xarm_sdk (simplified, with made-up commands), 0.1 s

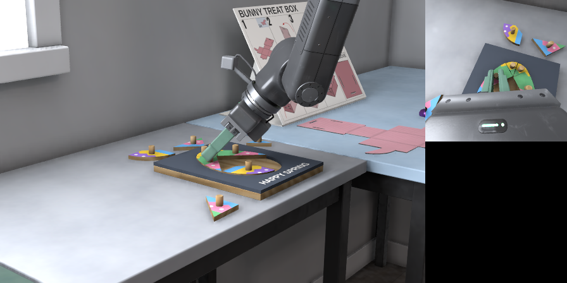R 661 -159 819, 63 21 -74, 31 -95 0, 10. Camera 24 795 1158, 53 -80 -27, -83 -55 0
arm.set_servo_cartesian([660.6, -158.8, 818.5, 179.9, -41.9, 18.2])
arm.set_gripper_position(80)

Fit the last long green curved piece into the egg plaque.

arm.set_servo_cartesian([660.5, -159.0, 817.8, 179.8, -41.8, 18.3])
arm.set_gripper_position(173)
